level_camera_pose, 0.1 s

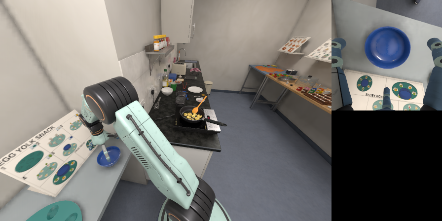R -373 597 424, -1 100 1, -45 0 -89, 142, tips 0 -93 140, 80 46 140, -80 46 140. Base. Head -65 36. Camera 669, 0 58 81, 100 0 0
R407649356499600501455500411142t500500500i500500500m500500500 B500500500 E500500

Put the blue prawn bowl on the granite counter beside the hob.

R406653356
